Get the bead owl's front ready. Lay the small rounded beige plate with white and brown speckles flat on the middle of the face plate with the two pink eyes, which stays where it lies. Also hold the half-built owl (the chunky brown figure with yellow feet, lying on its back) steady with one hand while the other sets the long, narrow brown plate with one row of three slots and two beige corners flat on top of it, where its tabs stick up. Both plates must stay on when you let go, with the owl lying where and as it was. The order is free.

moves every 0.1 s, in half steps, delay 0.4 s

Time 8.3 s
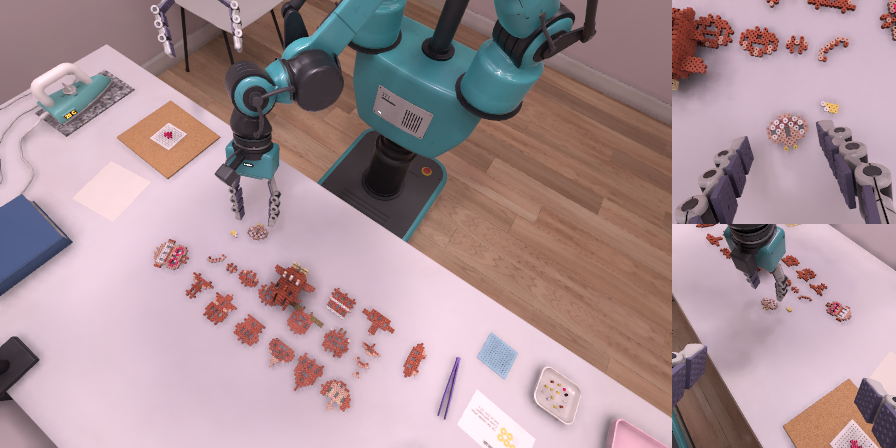C565 R442606390516560422402503482116e511506454 L468648322493592463402500519057e547531380

L501516499
L501508499
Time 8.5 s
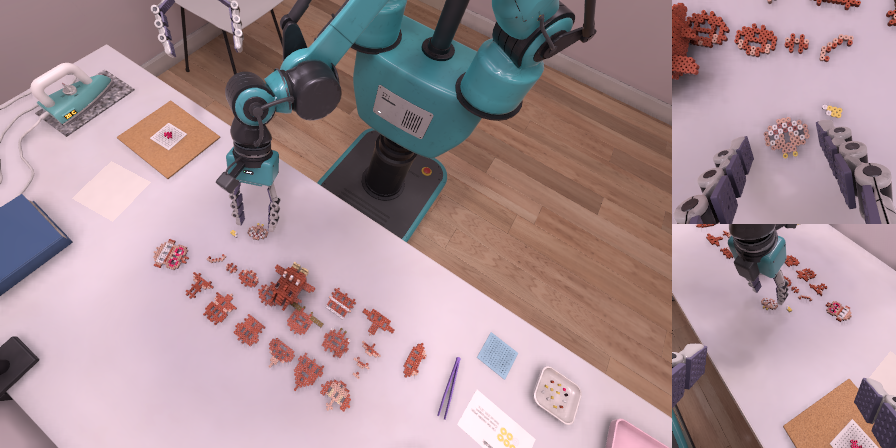C565 R442606390516560422402503482116e511506454 L467653321493592463402500519057e545534379

hold
L503498500
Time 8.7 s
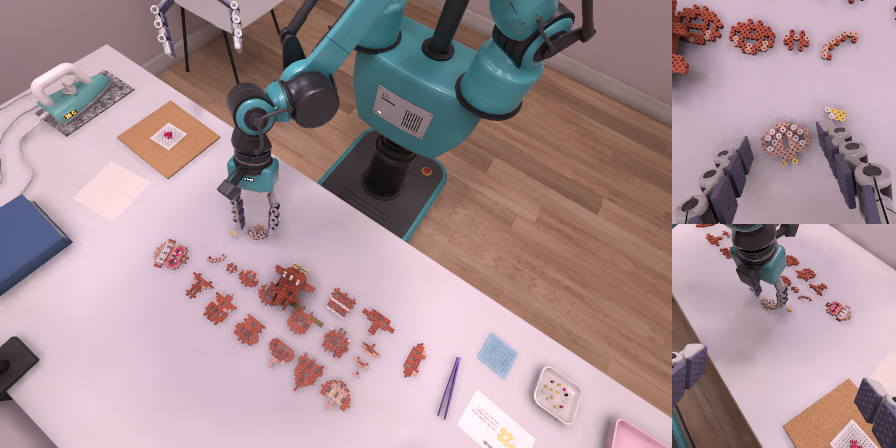C565 R442606390516560422402503482116e511506454 L467656320493592462402500519057e544535378

L503498500500500500482
hold
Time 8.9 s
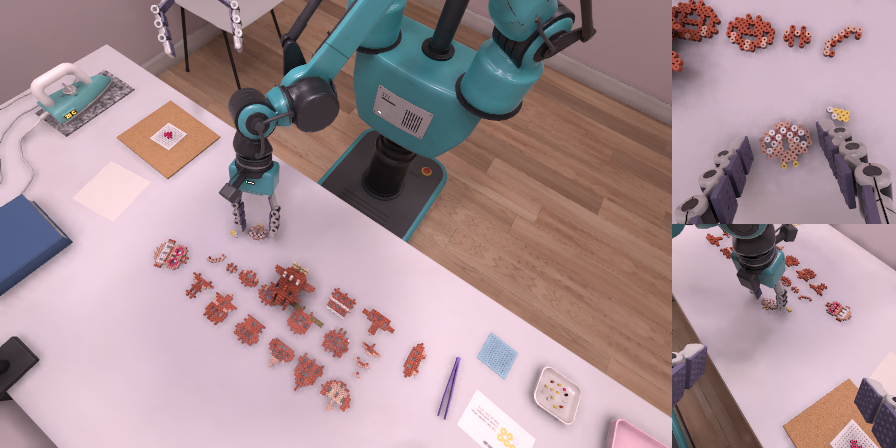C565 R442606390516560422402503482116e511506454 L467657320493592463402500519057e544536378

hold
hold
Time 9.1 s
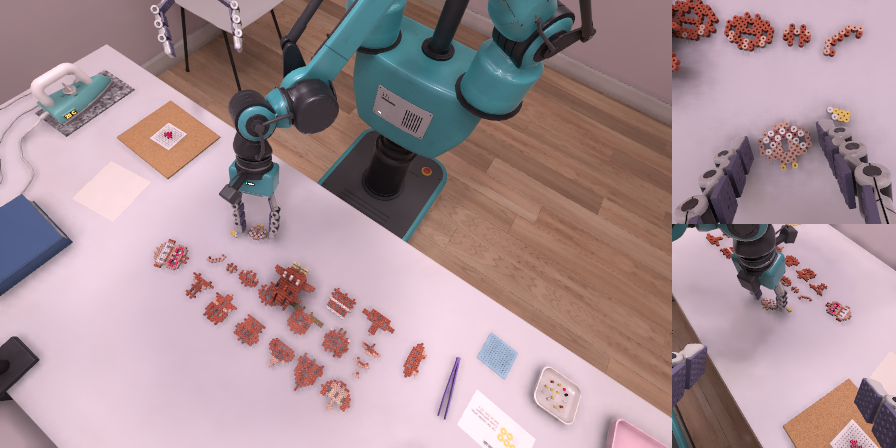C565 R442606390516560422402503482116e511506454 L467658320493592463402500519057e543536378

hold
hold
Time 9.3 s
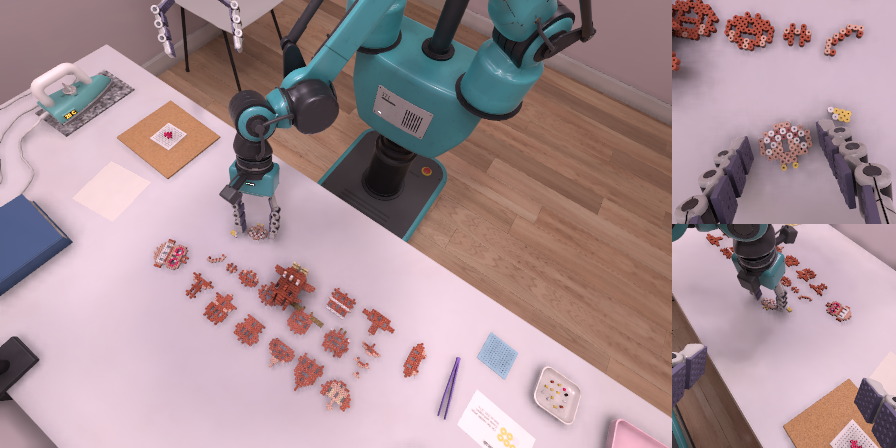C565 R442606390516560422402503482116e511506454 L467658320493592463402500519050e543536378

L501494501500500500494
L500480500
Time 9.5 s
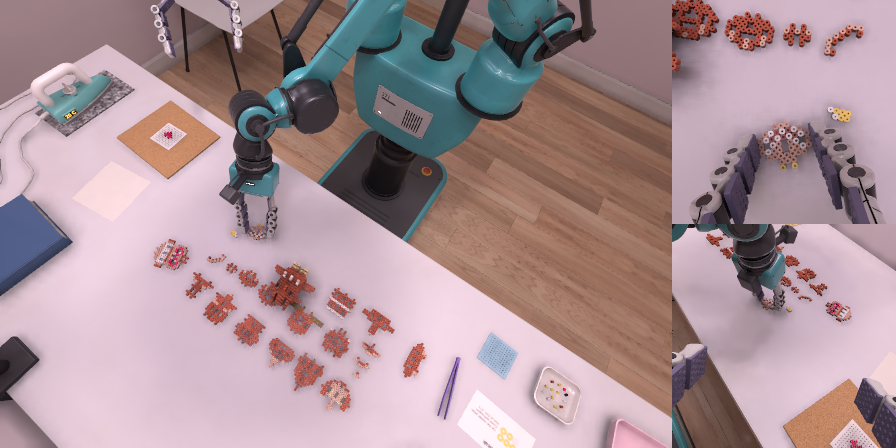C565 R442606390516560422402503482116e511506454 L467658320493592463402500519044e543536378

L499464499500502500500
L490442495499506501500
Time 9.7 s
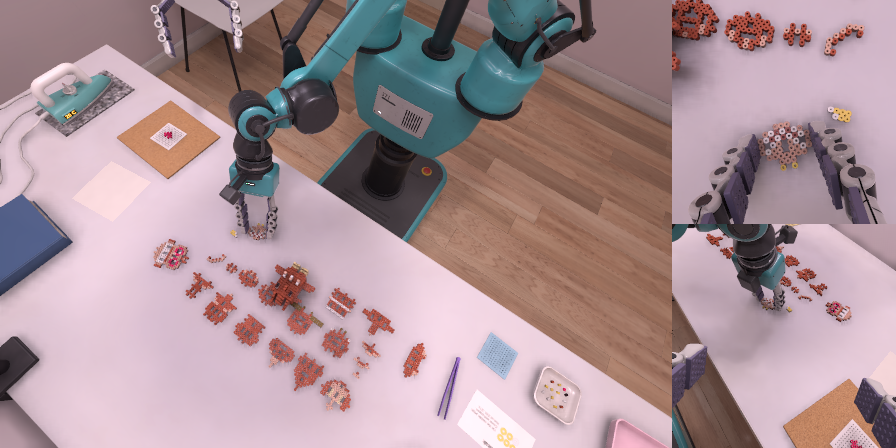C565 R442606390516560422402503482116e511506454 L467658320493592463402500519044e543536378

L478430490499514501500
L450428480499524501500
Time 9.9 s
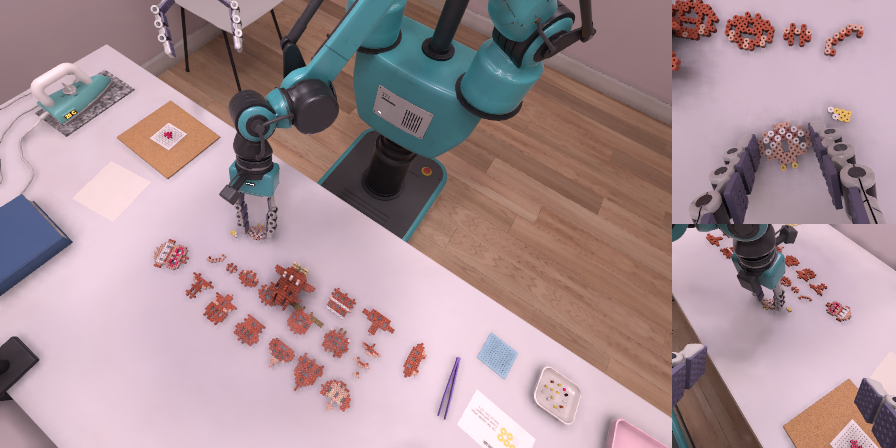C565 R442606390516560422402503482116e511506454 L467657320493592463402500519044e544536378

L425434471500534500500
L403448461500542500500
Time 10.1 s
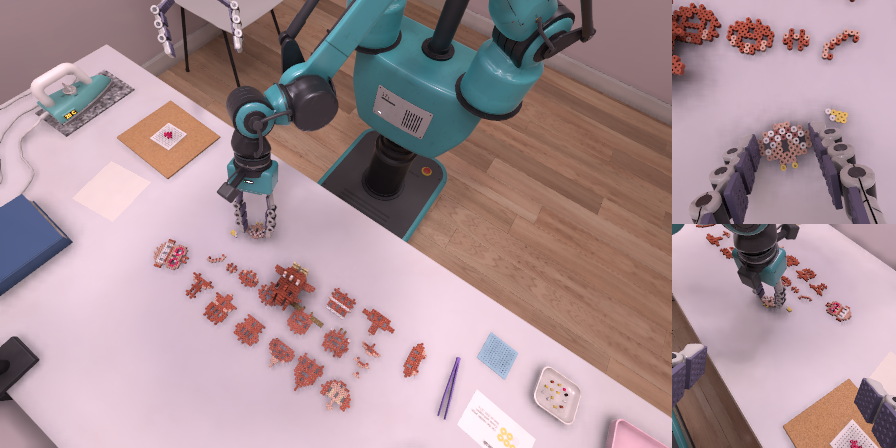C565 R442606390516560422402503482116e511506454 L466653320493592463402500520044e545534378

L392464458499546501500
L388480456499546501500
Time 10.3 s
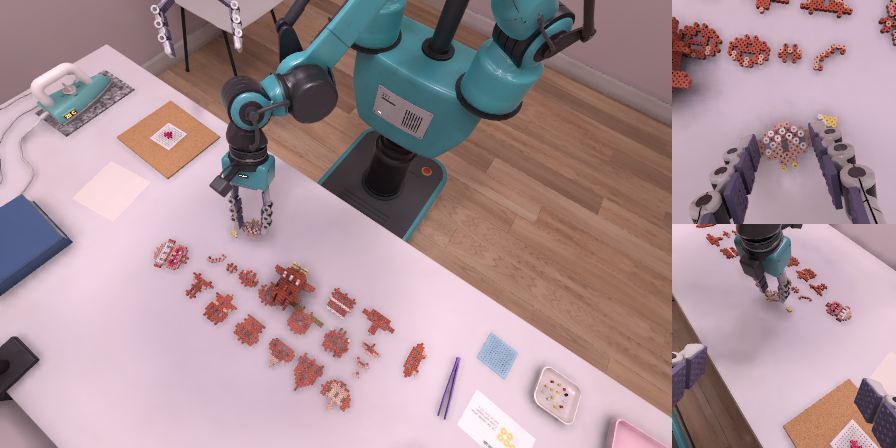C565 R442606390516560422402503482116e511506454 L463647319490592463403500525044e547532379

L386492455499546501500
L388502456500546503500
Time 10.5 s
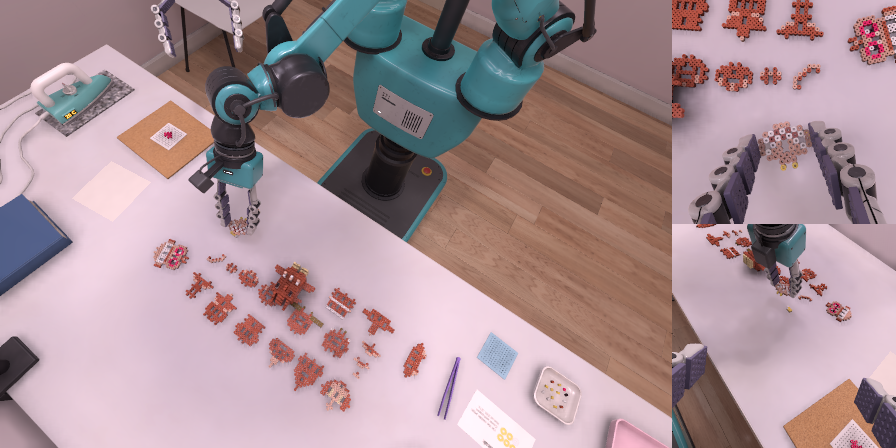C565 R442606390516560422402503482116e511506454 L453642315486593465408501539044e546534378

L392512458500544503500
L408520464500534503500
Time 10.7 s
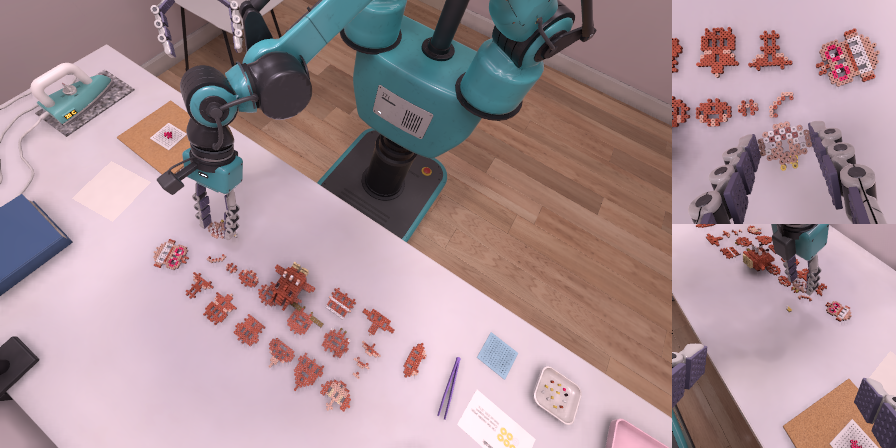C565 R442606390516560422402503482116e511506454 L446641312483593466412501548044e543538376

L428528471499524501500
L453530481
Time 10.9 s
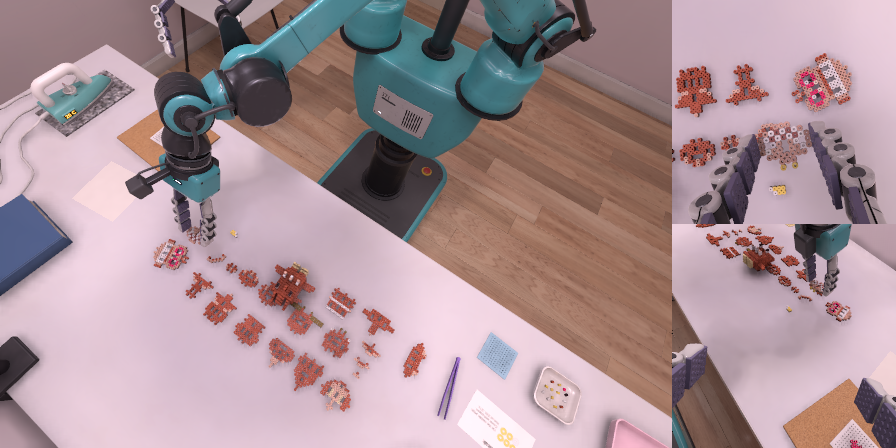C565 R442606390516560422402503482116e511506454 L434641308478593470421501561044e539545373

L471530489
L488520495500502503500
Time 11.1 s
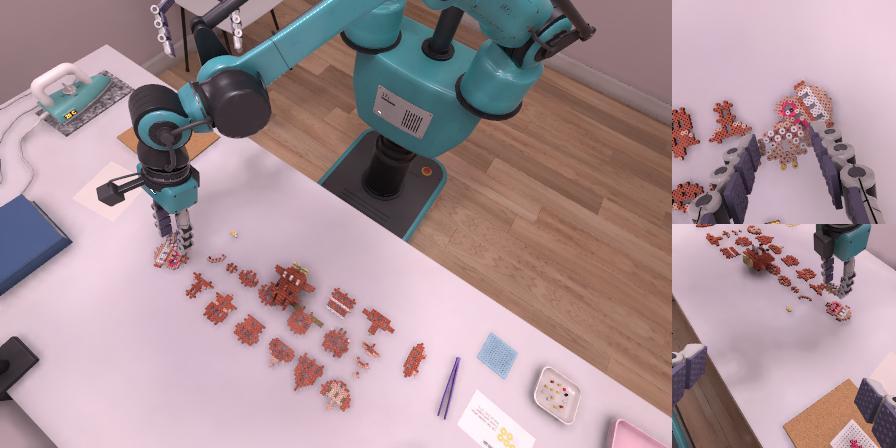C565 R442606390516560422402503482116e511506454 L426643305475593473428501569044e535554370

hold
hold
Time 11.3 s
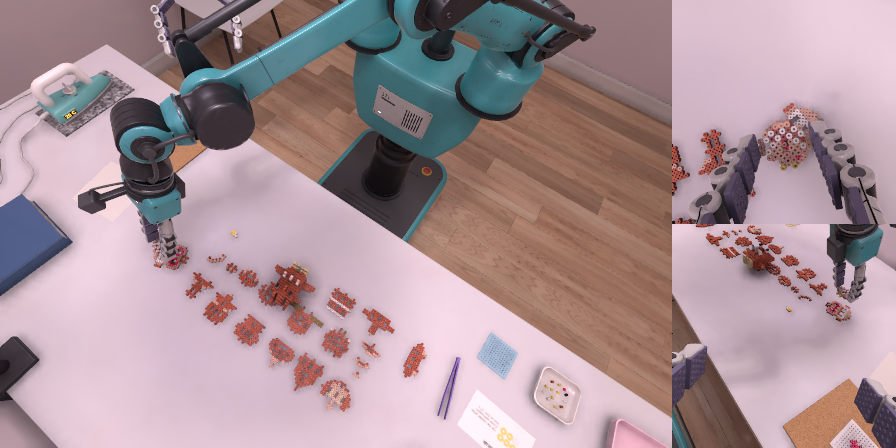C565 R442606390516560422402503482116e511506454 L422646303474593473430501571044e532562368

L503498500
hold
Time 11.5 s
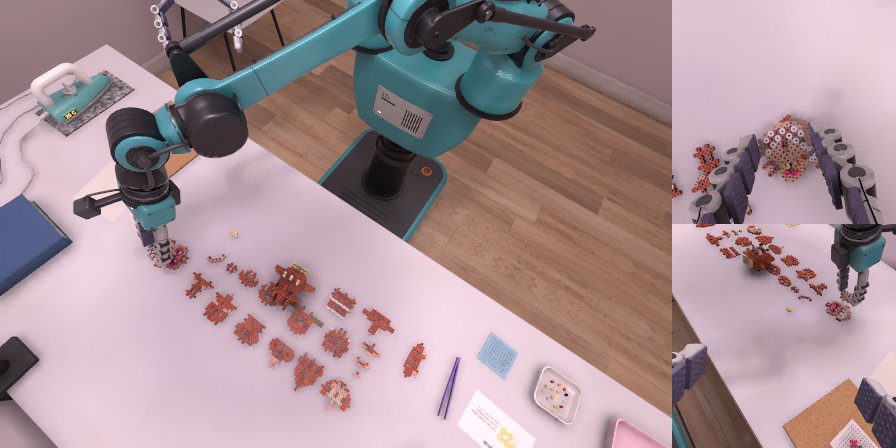C565 R442606390516560422402503482116e511506454 L421648303473593473430501572044e531565368

hold
L508510506
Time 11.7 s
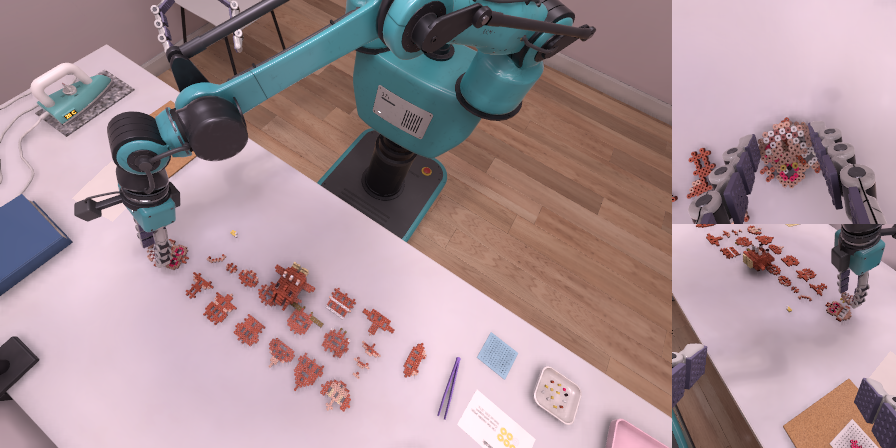C565 R442606390516560422402503482116e511506454 L421648303473592473430500572044e531566368

L515524514
L516532515
L514528512501500499500
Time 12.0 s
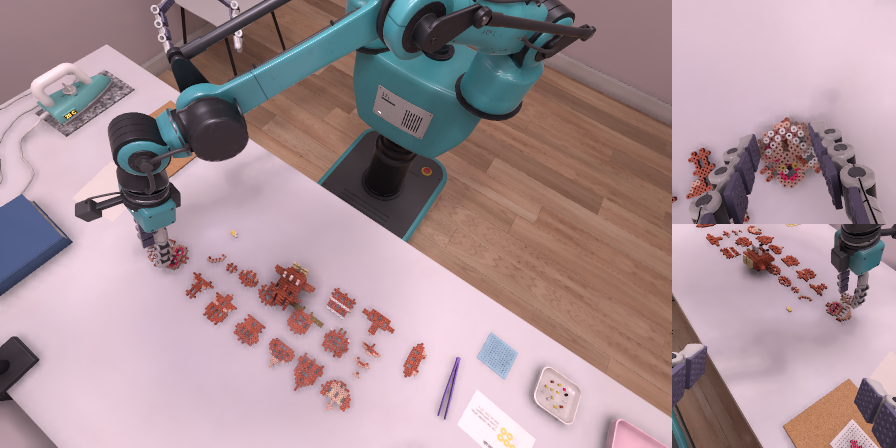C565 R442606390516560422402503482116e511506454 L421648302473592473430500572044e531566368

L508524506
L506520503
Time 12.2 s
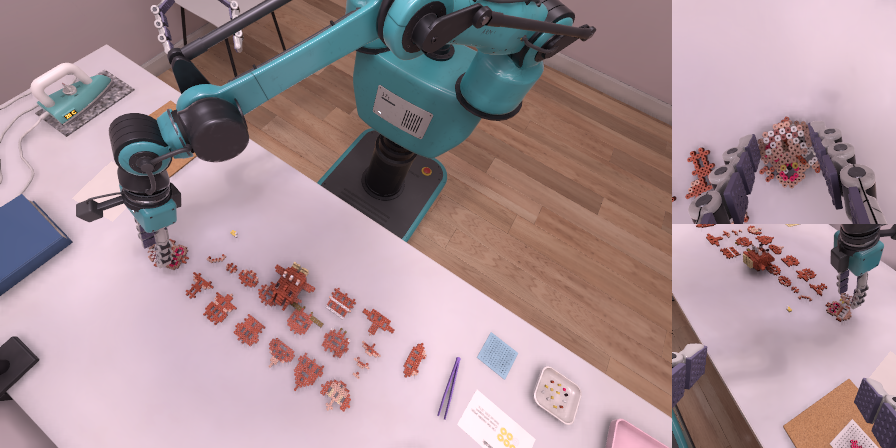C565 R442606390516560422402503482116e511506454 L422650303473592473430500572044e531565368

L504512502
L503506500500500500513
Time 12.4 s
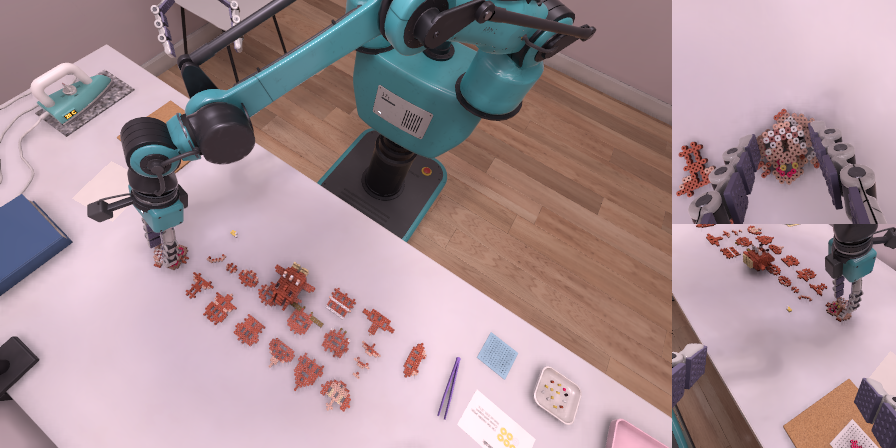C565 R442606390516560422402503482116e511506454 L423653305473593474430500572044e531564368

hold
hold
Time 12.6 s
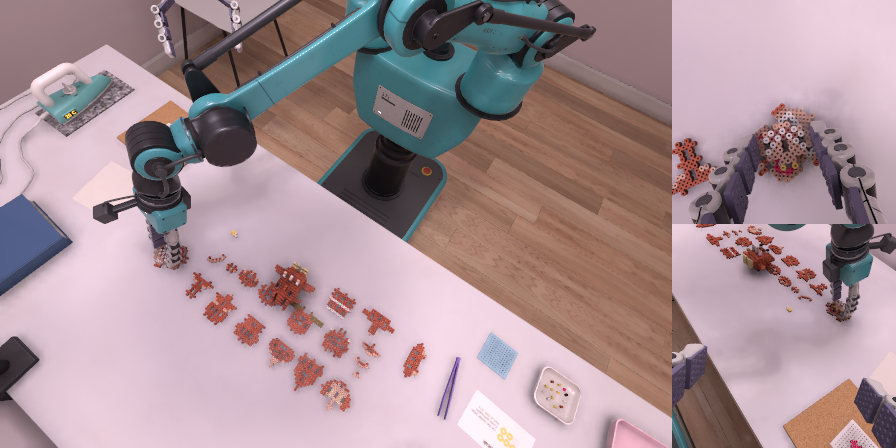C565 R442606390516560422402503482116e511506454 L423655305473593474430500572044e531565368

hold
L503492500
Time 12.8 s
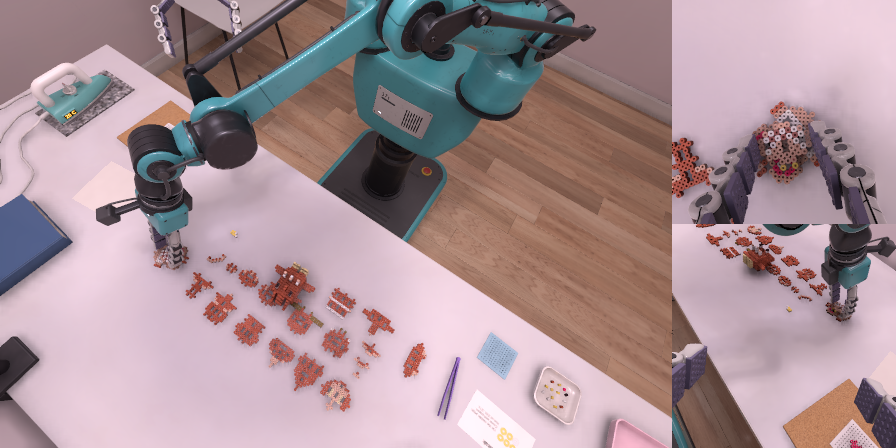C565 R442606390516560422402503482116e511506454 L423656305473593474430500572044e531566368

L506480500
L511462498
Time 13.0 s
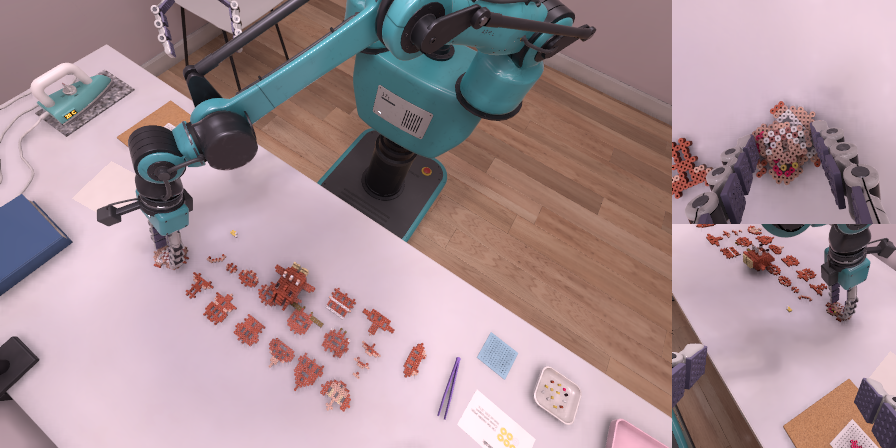C565 R442606390516560422402503482116e511506454 L423656305473593474430500572057e531566368

L529444490
L551432481500504500500
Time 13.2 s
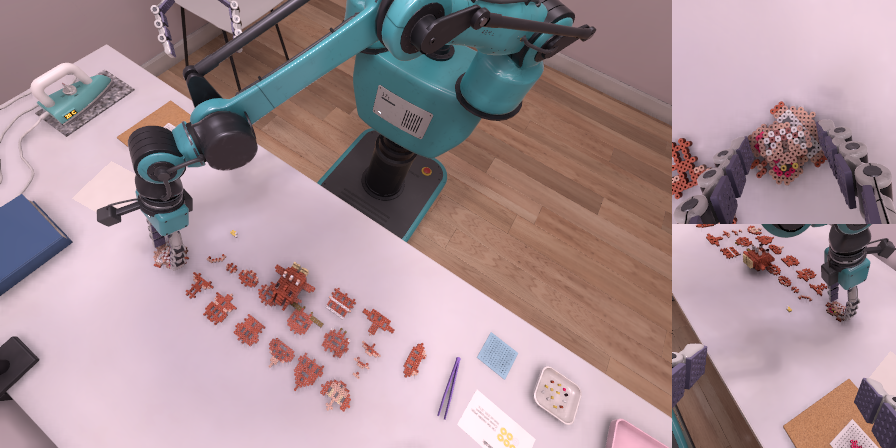C565 R442606390516560422402503482116e511506454 L423656305473593474430500572057e531566368

L578432470500514497500
L598434463502526496500
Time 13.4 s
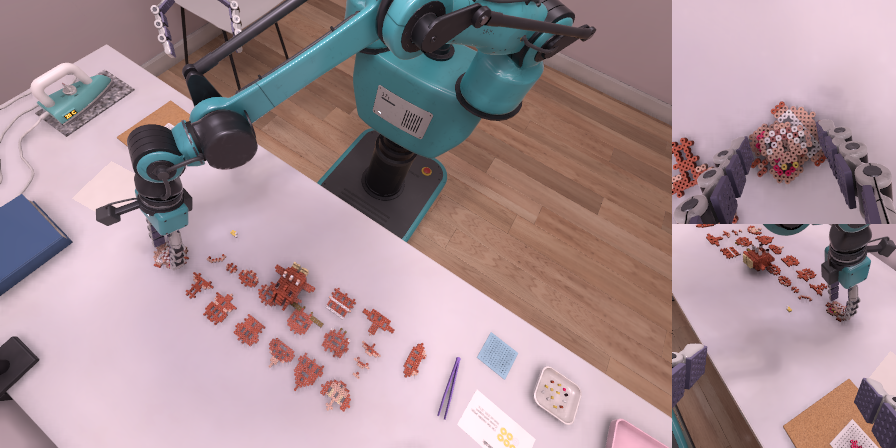C565 R442606390516560422402503482116e511506454 L424653304473593474430500572057e531564368

L614444456502536493500
L620452454502540493505
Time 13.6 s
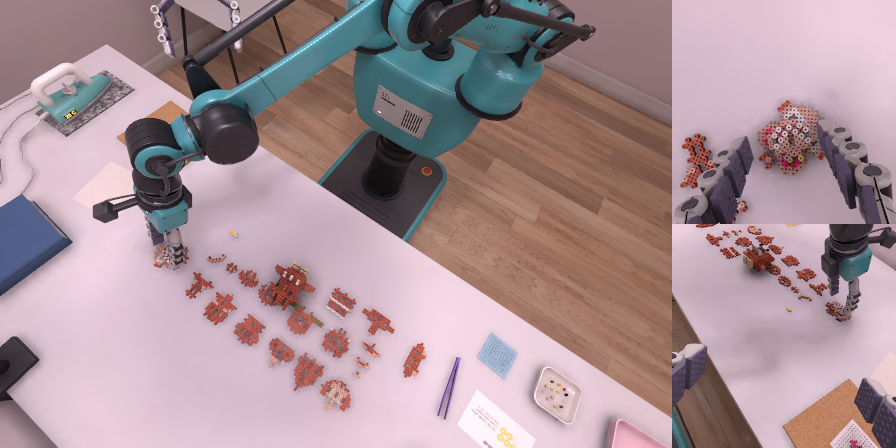C565 R442606390516560422402503482116e511506454 L427649303473593474431500572057e533559368

L624462453500540492500
R503498494500498500500 L626468451500540494500
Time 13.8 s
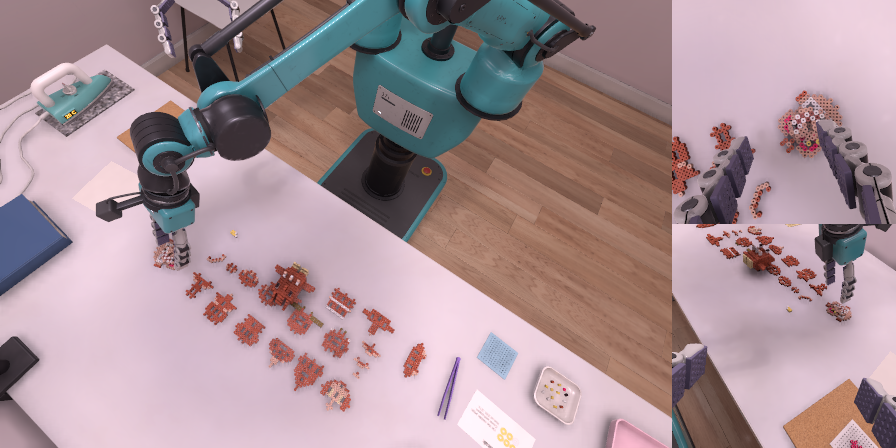C565 R442606390516560422402503482116e511506454 L434644300473593476435501576057e538551367

R515506460497490500500 L629474451502540493500
R525518421494480497496 L630480450502540493508
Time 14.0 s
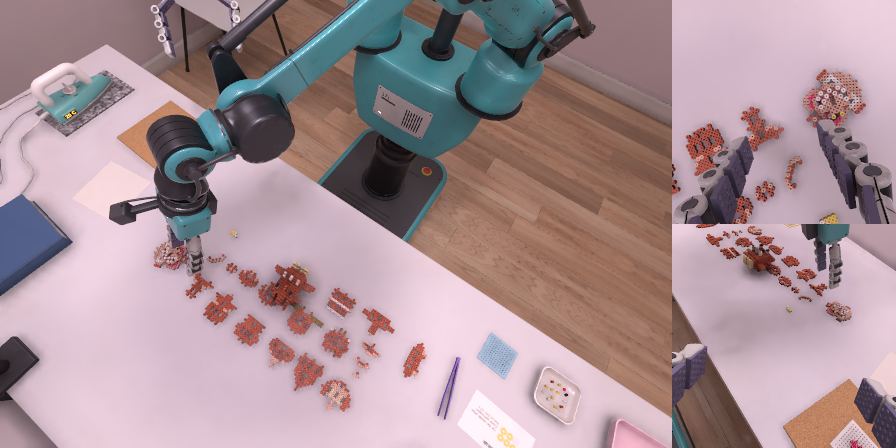C565 R442606390516560422402503482116e511506454 L444640296472594479444502583057e544544365

R534526388492472497500 L629484449500540492500
R537530377490468495500 L629488449500540492500
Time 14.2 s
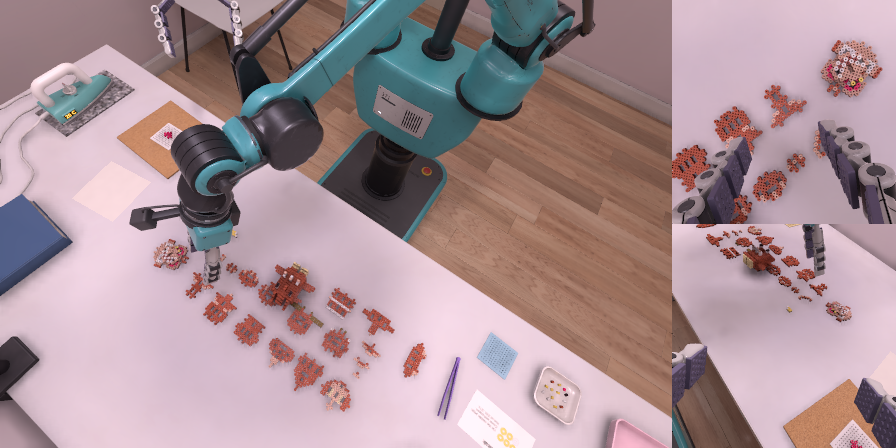C565 R442606389517560422402503481116e511506454 L456637291471594483457503590062e550539363

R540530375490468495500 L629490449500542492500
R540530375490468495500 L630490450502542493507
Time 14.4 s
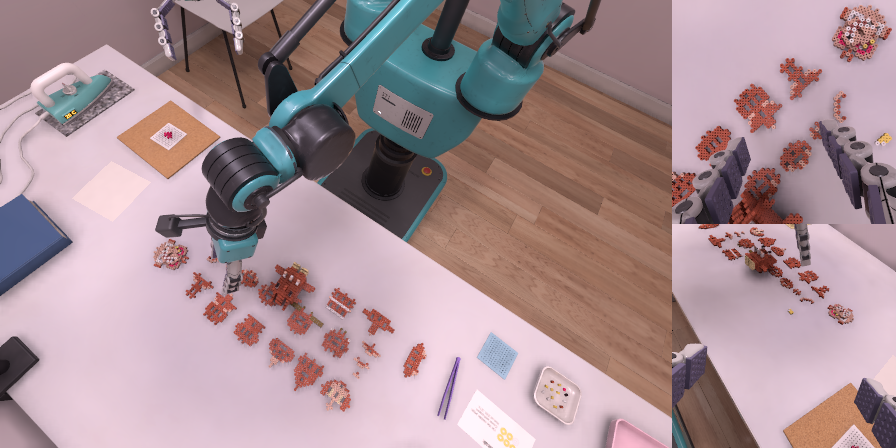C565 R444607385520559422403503477116e508507452 L464635288471595486465503594070e555535362

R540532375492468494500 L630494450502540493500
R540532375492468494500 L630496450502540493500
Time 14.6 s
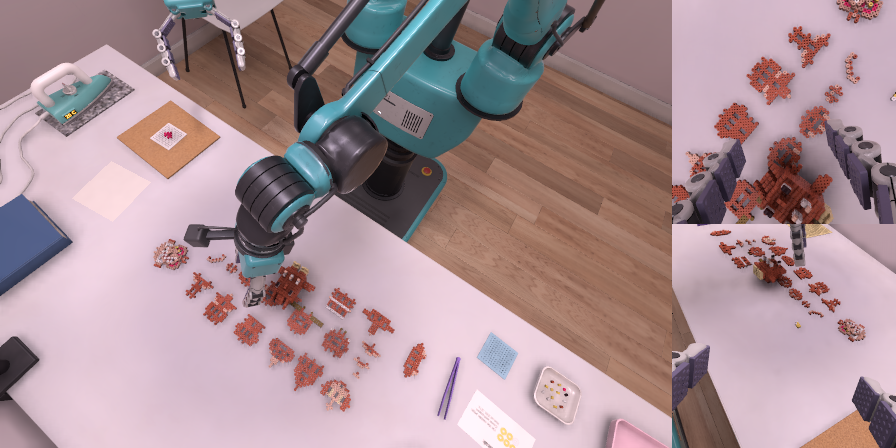C565 R446610374528557422405503468112e502510448 L475635284472595489476504597070e560532360

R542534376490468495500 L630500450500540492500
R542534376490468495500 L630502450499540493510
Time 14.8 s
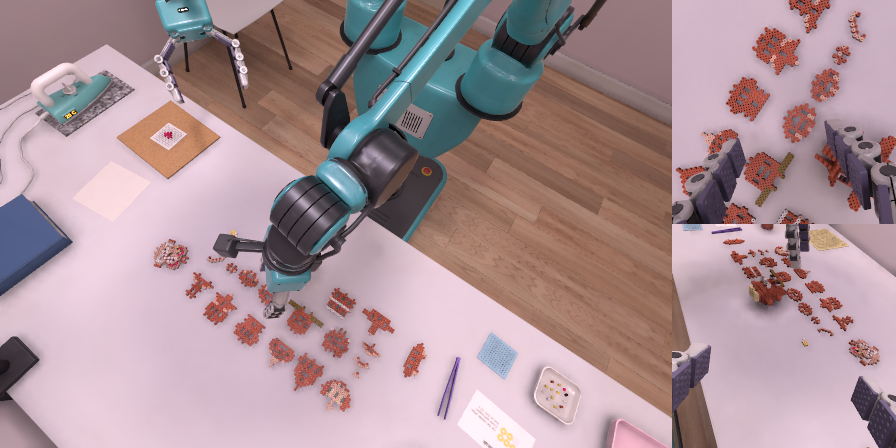C565 R450613364536554424409504460112e496513442 L485634279473596493488504599077e565531357

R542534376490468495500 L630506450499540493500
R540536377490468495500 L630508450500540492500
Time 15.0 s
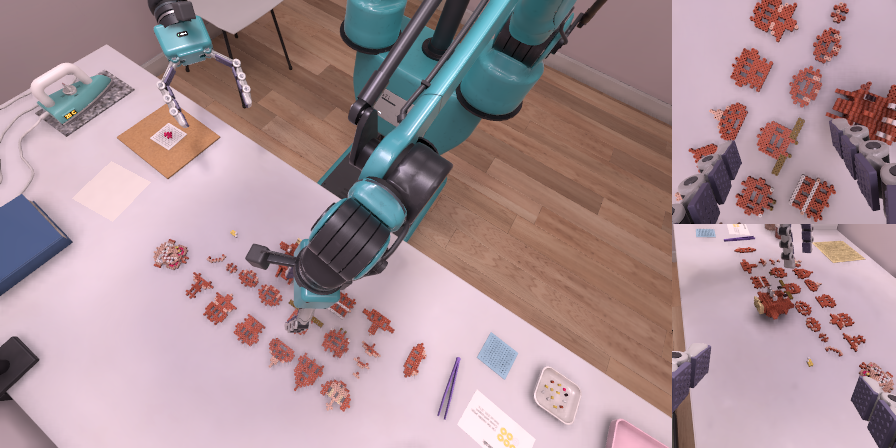C565 R453617351546551427414505449112e491517436 L499634274474597498503503600077e569530355

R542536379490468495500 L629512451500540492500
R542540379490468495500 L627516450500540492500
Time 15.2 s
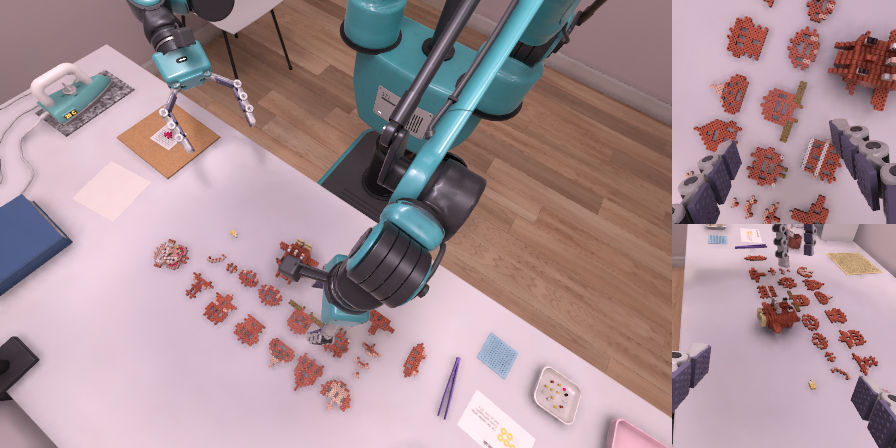C565 R456619343551549430418504443112e487522429 L507634271475597500512503599086e573530353

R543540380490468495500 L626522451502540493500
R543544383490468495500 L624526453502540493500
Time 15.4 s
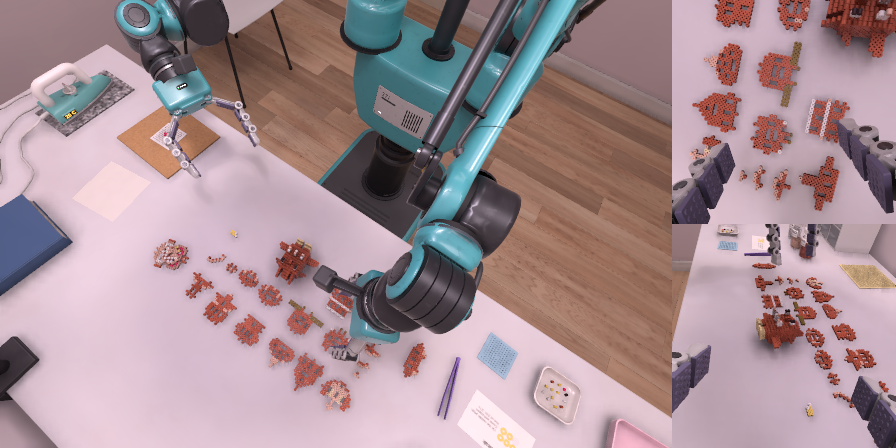C565 R459622333558547434424504436112e484528421 L517635266477597502523503597087e576530350

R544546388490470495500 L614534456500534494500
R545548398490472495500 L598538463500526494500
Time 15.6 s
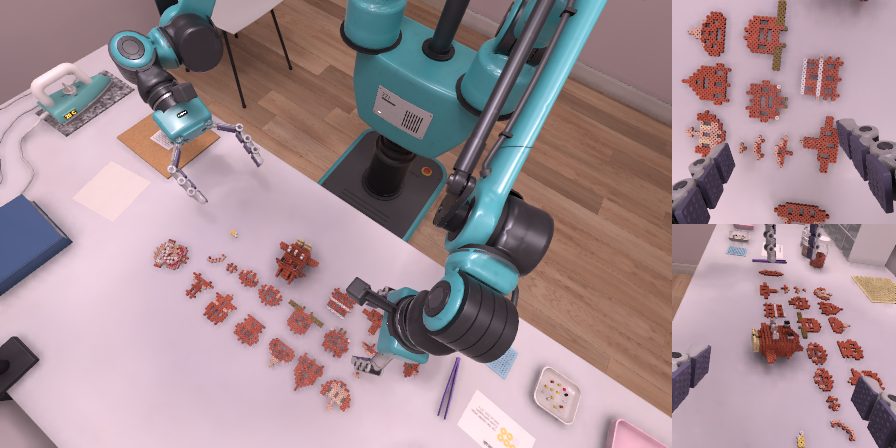C565 R463626320567543440432503427112e481535414 L530637261480598505537502593087e580532347

R541546417493480495500 L571542474499516496500
R534542439 L548540484
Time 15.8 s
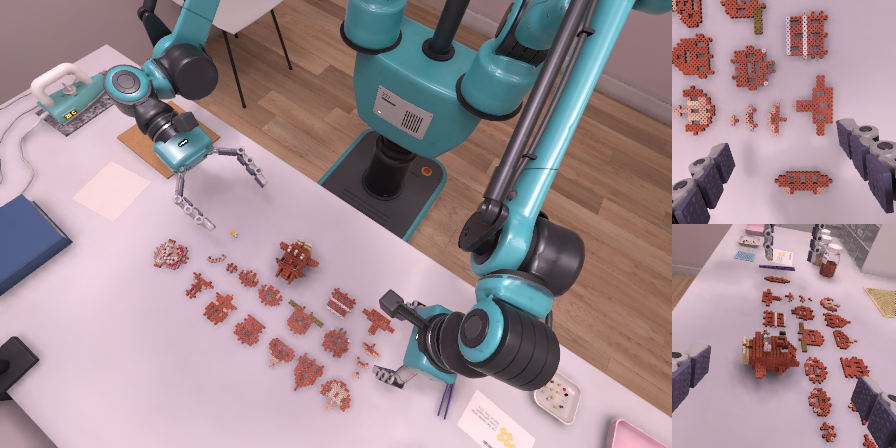C565 R466630310573541445439502421112e480544406 L541639257483598508548501588087e583534343

R522528467 L523528493
L510512499
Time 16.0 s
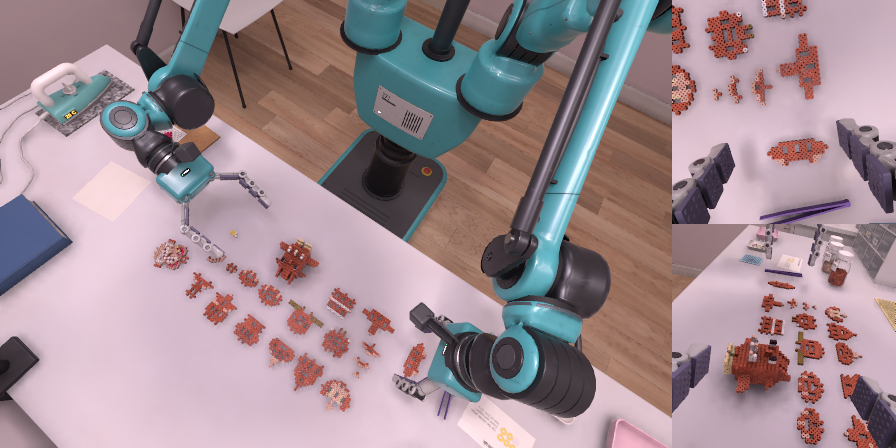C565 R469634303577539449445501417112e479554400 L547642254484598509553501585087e586537340

hold
R500498503499500501500
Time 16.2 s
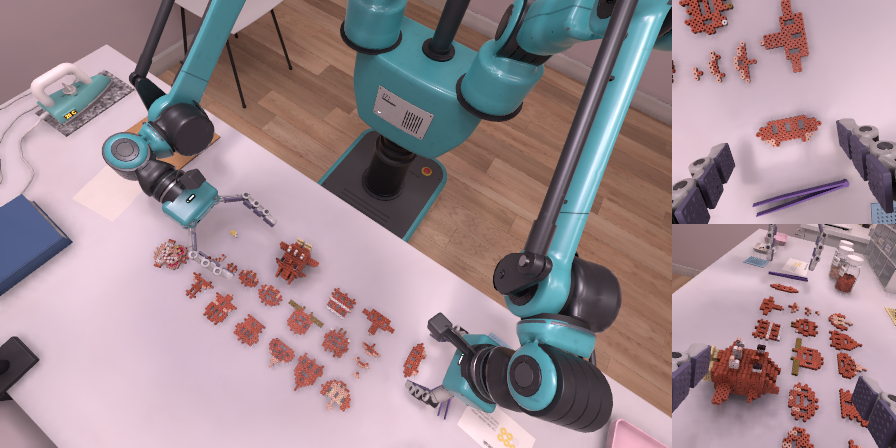C565 R472638297580538453449501414112e479561395 L552646252485598510556500583087e587539338

hold
hold
